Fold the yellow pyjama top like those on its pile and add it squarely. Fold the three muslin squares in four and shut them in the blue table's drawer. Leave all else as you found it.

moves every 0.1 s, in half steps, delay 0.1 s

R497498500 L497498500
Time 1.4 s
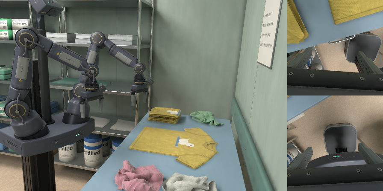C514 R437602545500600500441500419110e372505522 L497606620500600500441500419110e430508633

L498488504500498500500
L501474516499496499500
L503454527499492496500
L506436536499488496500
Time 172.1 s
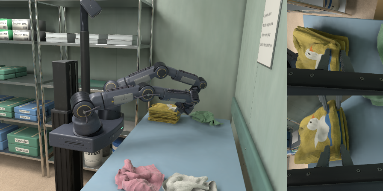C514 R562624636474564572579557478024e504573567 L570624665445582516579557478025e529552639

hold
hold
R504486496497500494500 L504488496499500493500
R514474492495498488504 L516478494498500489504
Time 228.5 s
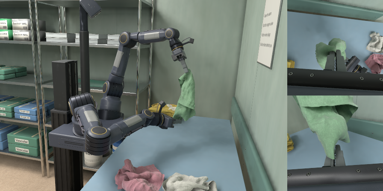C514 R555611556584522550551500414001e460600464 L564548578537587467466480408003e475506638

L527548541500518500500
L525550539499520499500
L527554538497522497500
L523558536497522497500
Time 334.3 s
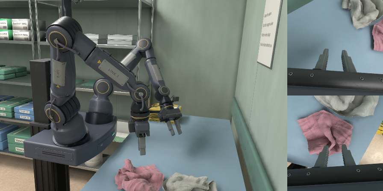C514 R503607455507600498516497401030e437500448 L548617522529574439412496453031e503516606

L544534430499480531500e540526408
L539534431503480530500e531524398
L537534431510480529500e523524389
L534530431515480525500e512524383
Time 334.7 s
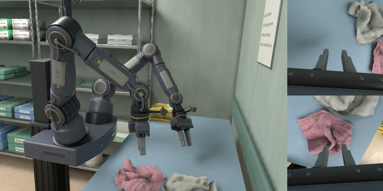C514 R503607455507600498516497401030e437500448 L557625506519579442423476441031e512522587

L532526432518478519500e499524381
L527518435519476512500e489524385
L522510436520476506500e479524389
L521502434520478501500e469524393
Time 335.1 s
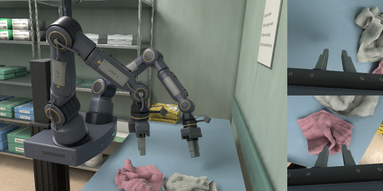C514 R503607455507600498516497401030e437500448 L564631491516589457437476426031e513527562

L517492436520478495500e463524401
L511482438517478492500e460522412
L507476439515480489500e456522420
L502474443512482486500e457522433
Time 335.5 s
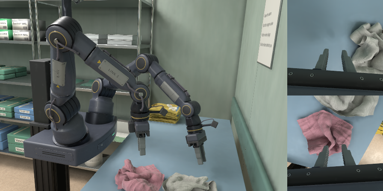C514 R503607454507600498516497401030e437500448 L568629477525593473449489414031e505532540

L498474450509484486500
L496474457505486487500
L494476464503490489500
L494482476503494492500
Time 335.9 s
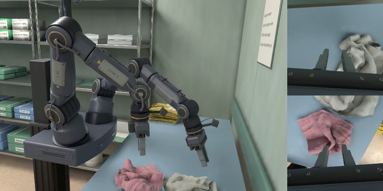C514 R503607454507600498516497401030e437500448 L568623466536592482459499409031e497536527

L496488487500496494500
hold
L499498501
hold
hold
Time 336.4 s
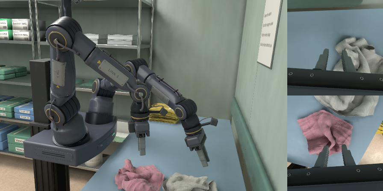C514 R503607454507600498516497401030e437500448 L568621463540590484461501408031e493537523

hold
hold
L498498504
L498498507
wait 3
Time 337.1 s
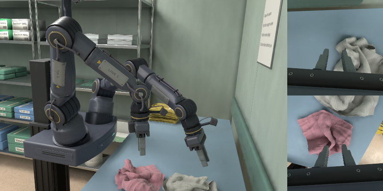C514 R503607454507600498516497401030e437500448 L568622464539590484461501408031e493536524

L501506499500500503500
L504514496500502503500
L507524493500504506500
L507528490500504508500
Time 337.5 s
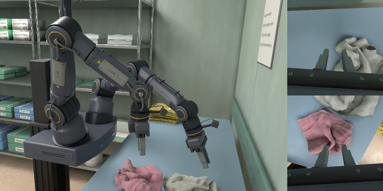C514 R503607454507600498516497401030e437500448 L568624463538591484460500408031e495538523

L507532490500504508500
L505532490498504507500
L503532494498502507500
L503534494498502507500
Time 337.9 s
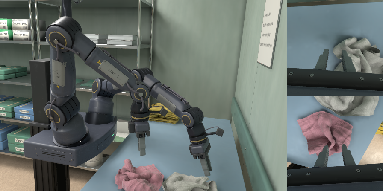C514 R503607454507600498516497401030e437500448 L570631460531593482458497409031e500547523

L503534494
L502534496
L500526497
L499518499
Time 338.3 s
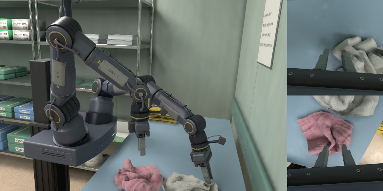C514 R503607454507600498516497401030e437500448 L571639459529594482457496410031e502555522

L497508500
hold
hold
hold
R502500496500504500500 L497480506501504501500
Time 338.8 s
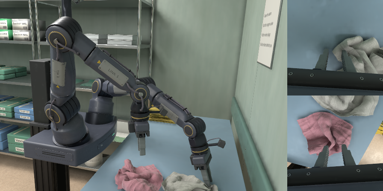C514 R503607454507600498516497401030e437500448 L571641458529594482457496410031e502558522

R505502490500508500500 L495462510503508500500
R508502485500512500500 L492446512503512500500
R509504481500516500500 L488442517506516500500
R508504479500516500500 L489454518507522499500
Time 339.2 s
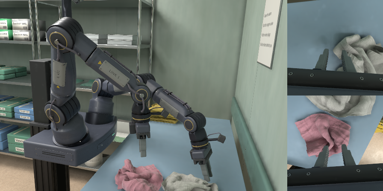C514 R504607452507600498511497401030e438501448 L570634460528594482452497412031e502552524

R508504479500516500500 L488472517507528499500
R509504481500516500500 L488482517508532500500
R511506482501516501500 L488484517510536499500
R511506482501514501500 L488486517510536499500
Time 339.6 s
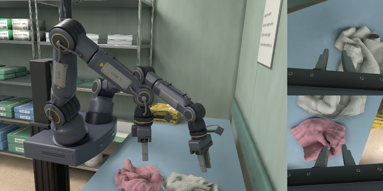C514 R507609447506600498499498400030e440502447 L568627463524595482436502423031e502544527

R511506482500514500500 L488486517510534499500
R511506482500514500500 L487488518510534499500
R511506482501514499500 L488488517510536499500
R509506483501514499500 L488490517510536499500
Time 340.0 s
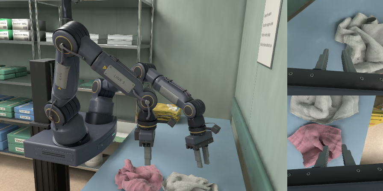C514 R509610443505600498488499401030e444504445 L565624466521596483418508444031e503541530

R509506483500516500500 L488492517510534499500
R509506483500516500500 L489490518510536499500
R510506485501514501500 L488492517510534499500
R509506486501514501500 L485494516510534499500
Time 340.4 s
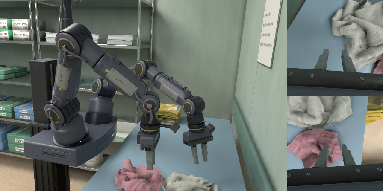C514 R512612439505600498476500403030e446506444 L563622469517597485406512469031e504538533

R510508485500514500500 L487494515510536499500
R509508486500514500500 L487494515510536499500
R509508486500514500500 L487496515510534499500
R509508486500516500500 L485496516510534499500
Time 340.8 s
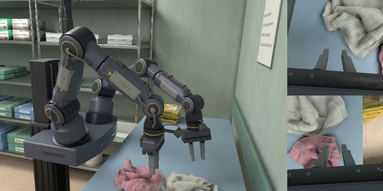C514 R514614435504600499466500406030e450508443 L561622472514598489401514496031e504536534

R509508486501516501500 L487496515510534499500
R510508488501514501500 L485498514508536500500
R512508486500514500500 L485498514506536500500
R510510488500514500500 L482500513506536500500
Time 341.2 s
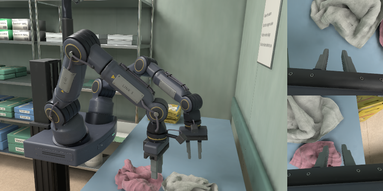C514 R517616432503600499456501410030e453510442 L558621474512599493404513523031e504535536

R509508489500512500500 L481502512504536502500
R509510489500512500500 L481502509504536502500
R510510488500514500500 L481504509506536503500
R510512488499514501500 L480506508506536503500
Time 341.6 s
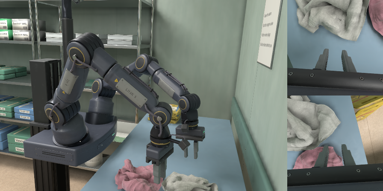C514 R519619428503600499447501415030e456512441 L554622476509599493414511549031e505533539

R509512489499512501500 L478508509503536503500
R510512490500512500500 L479508506503536503500
R507512490501514501500 L479510506504536502500
R509512489501514501500 L476512506504536502500
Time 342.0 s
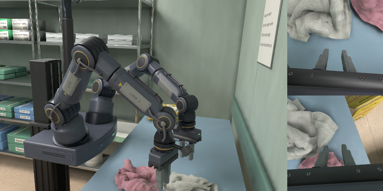C514 R522622426502600499439500421030e460515440 L550624477505600494430508571031e506533540

R509512489500514500500 L479512506504534502500
R509514492500512500500 L477514505506536503500
R509514492500512500500 L474516505504536504500
R510514490500514500500 L474516505503536503500
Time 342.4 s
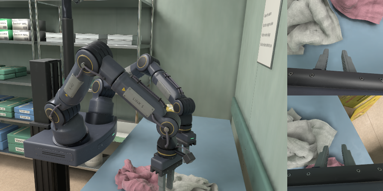C514 R524625423501600500431500428030e463518439 L545627478502600497452504588031e507534540

R509514492500514500500 L477514505504534502500
R506512495501510501500 L481514504504528502500
R504506496500506500500 L486510502501522501500
R501502499500504500500 L491504502
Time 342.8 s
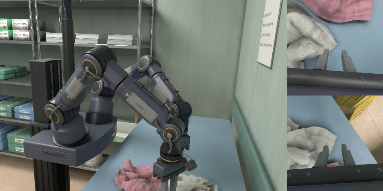C514 R526629421500600500424500435030e466522438 L541631478500600500475500597031e508535540

L497498503500502500500
L497498503
hold
hold
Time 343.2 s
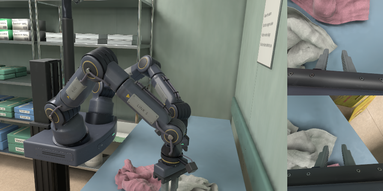C514 R526629420500600501423500436030e467522438 L540631478500600500480500598031e508536540

hold
R498496504
R500496506
hold
hold
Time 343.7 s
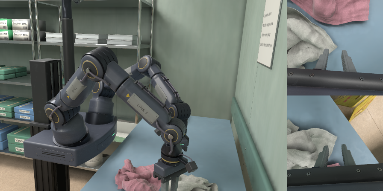C514 R527629421500600500423500436030e467522438 L540631478500600500480500598031e508535540

hold
R499498501 L497498500500494500500
R500500500497498500500 L497498497500486500500
R500502500497496500500 L495500494500478500500
R501504499500496500500 L493502493500474500500
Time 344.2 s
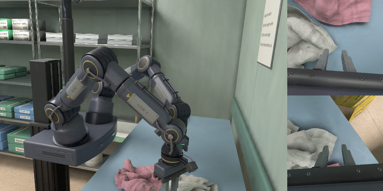C514 R527629420500600500424500435030e467522439 L539631478500600500475500597031e508536540

R500506497500496500500 L492504491499472499500
R500510497500496500500 L492504491499470499497
R500512500 L493506493500470500500
R500512500500496500500 L495506494500470500500
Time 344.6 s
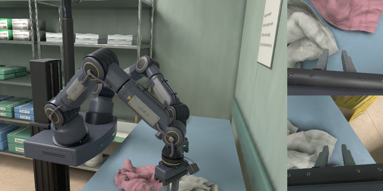C514 R527631420500600500426500433030e468524438 L538632476500600500455500589031e506536537

R501514499 L493508493500470500500
R501514499499496499500 L492508494500470500500
R501516499 L493510495500472500500
R500518500500498500500 L495514494500474500500
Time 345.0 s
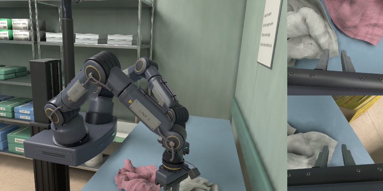C514 R528634419500600500427500431030e469526437 L537634474500600500436500577028e504537534

R500520500 L495520494500480500500
R500522500 L493524495499484499500
R500520503 L494522497499488499500
R500516503 L496518498500490500500
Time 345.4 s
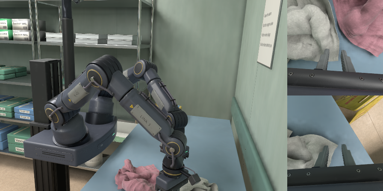C514 R528639418500600500428500431030e471529436 L536639472500600500424500565028e504539531

R499506501 L499508501
hold
hold
hold
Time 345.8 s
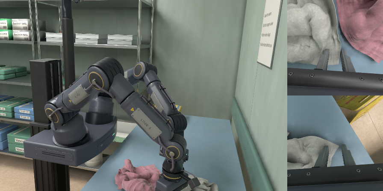C514 R528641418500600500428500431030e472530436 L536641472500600500421500562028e504541530

L499500501
R500500503 L499502501
R500504503 L497504503
R499504501 L500504503
R499504501 L500504503
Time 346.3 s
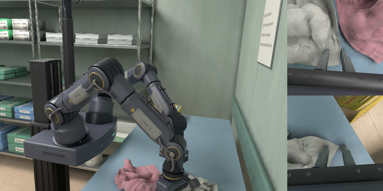C514 R528642418500600500428500431030e472531436 L536642471500600500422500562028e504542530

R499504501 L499502501
R497504503 L497502503
hold
hold
R500506503499500501492 L500504503500500500493
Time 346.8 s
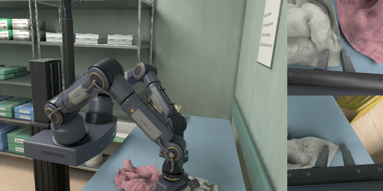C514 R528642418500600500428500431030e472531436 L536643471500600500421500562028e504542530

R503504506 L503504500
R505504509500500500485 L506504497500500500490
R505504509 L506504497501500501490
R502504509499500501493 L503504497501500501490
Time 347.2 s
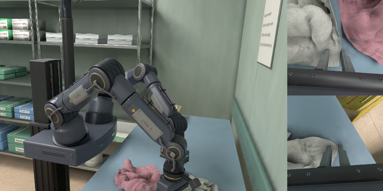C514 R529642419501600500428500431015e473531436 L537643471501600500421501562020e504543530

R504504510 L503504497500500500491
R502502509500500500495 L504504499500500500492
R503502506 L501504501501500501495
R501504504
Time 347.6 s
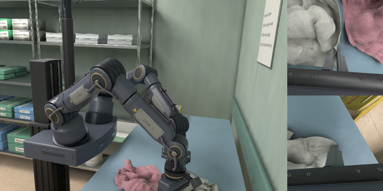C514 R530642420500600499428500430000e474531437 L538643470500600500421500562007e504544529

hold
hold
R498502504
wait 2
R497504503
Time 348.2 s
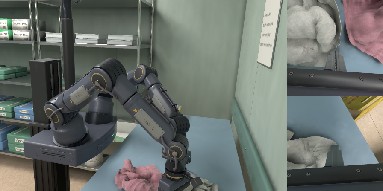C514 R530642421500600499428500430000e474531437 L538643470500600500421500562002e504545529

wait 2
R497500503 L497498503
R497496503500500500510 L497492506500498500500
R496488501 L497482506500496500500
R494482500500500500519 L497474506499494499500
R494478500 L496472504499494499500
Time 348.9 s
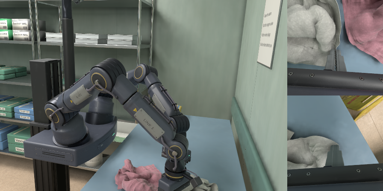C514 R530642420500600500428500430000e473531437 L538641470500600500420500561002e504543530

R494480500501500501526 L497472506500494500500
R496480498 L498472504500494500500
R496482498500502500503 L497476506500494500500
R497484500 L497478506
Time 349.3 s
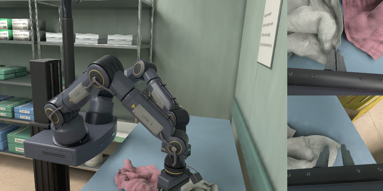C514 R529638420500600500428500430027e472528437 L538635471500600500418500557002e503539531

R497488500 L498484504500498500500
L497492503499498501500
hold
hold
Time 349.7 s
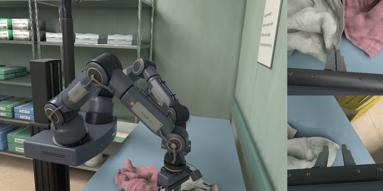C514 R529635419500600500428500431030e471527437 L537632471500600500416500555002e502537532

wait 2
R497500508500496500500
R495502513500492500500
R495506515499490499500
R495510515499490499500
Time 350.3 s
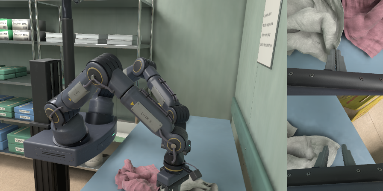C514 R529636420500600500430500429030e470527437 L537632471500600500416500555002e502537532

R497514511
R497518506500498500500
R497518503
R499512501
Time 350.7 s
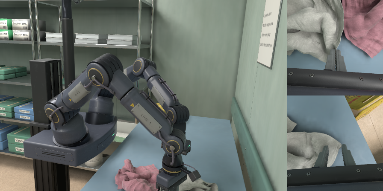C514 R528639422500600500433500426030e471528437 L537632471500600500416500555002e502537532

R500506503
hold
hold
hold
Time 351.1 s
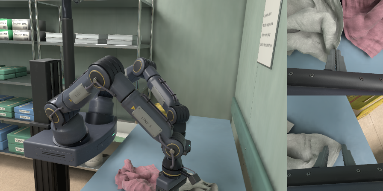C514 R528641422500600500433500426030e472529437 L537632471500600500416500555002e502537532

hold
R497502503
R499504501
R499506501
R499504501499500501497
R497504503499500501508
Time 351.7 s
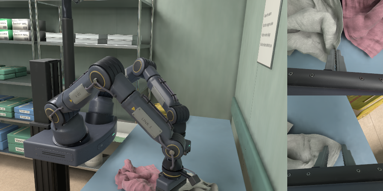C514 R528642422500600500433500426030e473530437 L537632471500600500416500555002e502537532

R497506503500500500500
hold
hold
hold
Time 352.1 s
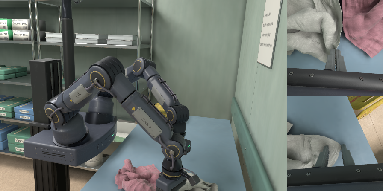C514 R528642422500600500433500426028e473530437 L537632471500600500416500555002e503537532

hold
R497506503500500500492
R497504503
hold
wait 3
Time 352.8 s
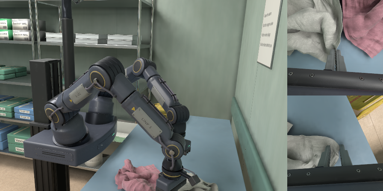C514 R528642422500600500433500426021e473530437 L537632471500600500416500555002e503537532

R497504503500500500493
hold
hold
hold
